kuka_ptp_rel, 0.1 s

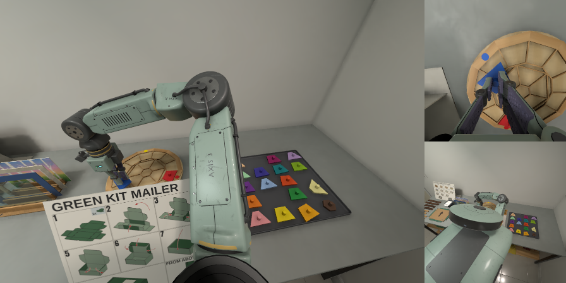R joints -3 122 -104 100 120 -73 173, 540 401 880, 0 0 -100, 98 20 0, 10. Torso joints 613. Base. Camera 240 11 1353, 76 10 -64, 12 -99 0

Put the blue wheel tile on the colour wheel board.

PTP_REL {A1 -1.04, A2 0.13, A3 -0.76, A4 -0.47, A5 0.27, A6 0.40, A7 0.17}
GRIP(0.0)
